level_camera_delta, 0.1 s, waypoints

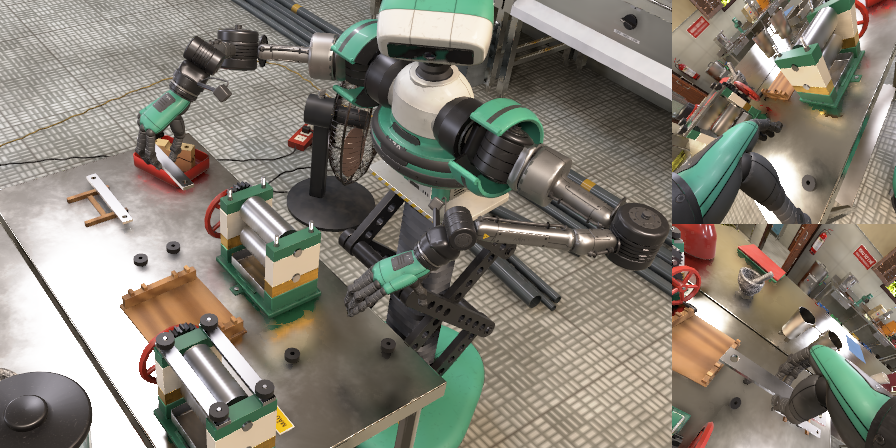R -273 949 1372, 0 100 0, -80 -1 -59, 18, tips 15 29 124, 24 62 125, 6 62 125, -10 42 56, -22 42 51. L 173 1071 1121, 0 100 1, 100 0 9, 96, tips 15 22 118, 21 -115 118, 4 -116 119, -13 -117 116, -28 -113 96. Base. Camera 1183, 5 62 78, 100 -7 0

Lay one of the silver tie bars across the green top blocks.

R550492472500501500486t503527490i498486495m500488495r500499501l500500500 L511530494500505500500t500499500i500501501m500499500r500499500l500500500 B500500500
